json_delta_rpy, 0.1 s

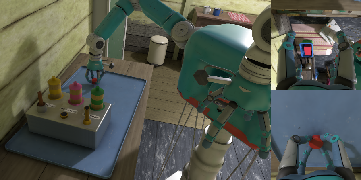R 277 -596 35, 0 0 -100, 99 -10 0, 31, tips 0 -22 122, 23 0 123, 0 22 123, -21 0 123. L 391 153 382, -1 0 -100, 0 -100 0, 126, tips 0 73 123, 73 0 123, 0 -73 123, -73 0 123. Base. Camera 768 274 679, -55 -61 -57, -79 60 12

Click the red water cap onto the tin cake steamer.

{"right": {"position": {"x": 9.4, "y": 9.3, "z": 17.3}, "grip": 0.13}}
